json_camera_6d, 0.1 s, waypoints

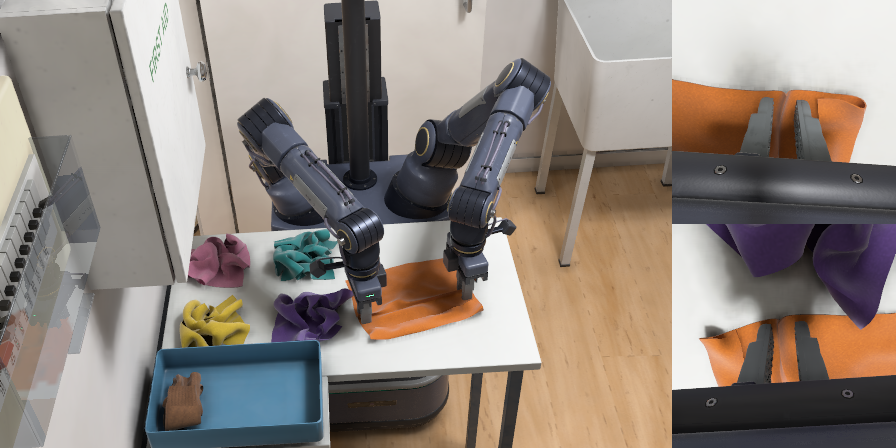R 57 180 1717, 6 75 66, -25 -63 74, 18. L 266 136 1752, 5 75 66, 25 63 -73, 18. Base. Camera 2169, -5 -75 -66
{"right": {"position": [0.057, 0.180, 1.717], "rotation": [-0.968, 0.203, -0.149, -0.246, -0.629, 0.737], "gripper": 0.018}, "left": {"position": [0.266, 0.136, 1.752], "rotation": [0.966, -0.204, 0.157, 0.252, 0.631, -0.733], "gripper": 0.018}, "base": [0.000, 0.000, 0.000]}

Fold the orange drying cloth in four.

{"right": {"position": [0.057, 0.182, 1.719], "rotation": [-0.968, 0.203, -0.145, -0.243, -0.634, 0.734], "gripper": 0.018}, "left": {"position": [0.265, 0.137, 1.753], "rotation": [0.970, -0.190, 0.155, 0.242, 0.635, -0.734], "gripper": 0.018}, "base": [0.000, 0.000, 0.000]}
